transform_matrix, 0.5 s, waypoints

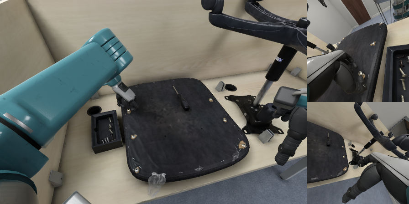R 427 -85 345, 0 0 -100, 100 0 0, 96, tips 15 -12 123, 21 106 124, 4 106 125. L 503 389 93, 1 0 -100, -12 99 0, 18, tips 17 -24 107, 17 -70 108, 7 -43 74. Camera 148 43 595, 62 37 -69, 51 -86 0
right matrix: -0.001 1.000 0.000 0.427 1.000 0.001 -0.001 -0.085 -0.001 0.000 -1.000 0.345; gripper: 0.096; thumb: 0.015 -0.012 0.123; index: 0.021 0.106 0.124; middle: 0.004 0.106 0.125
left matrix: -0.992 -0.122 0.006 0.503 -0.122 0.992 0.000 0.389 -0.006 -0.001 -1.000 0.093; gripper: 0.018; thumb: 0.017 -0.024 0.107; index: 0.017 -0.070 0.108; middle: 0.007 -0.043 0.074

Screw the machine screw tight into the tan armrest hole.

right matrix: -0.001 1.000 0.000 0.427 1.000 0.001 0.000 -0.085 0.000 0.000 -1.000 0.345
left matrix: -0.985 -0.174 0.006 0.503 -0.174 0.985 0.000 0.390 -0.006 -0.001 -1.000 0.096; gripper: 0.019; thumb: 0.017 -0.023 0.108; index: 0.017 -0.071 0.110; middle: 0.006 -0.043 0.076
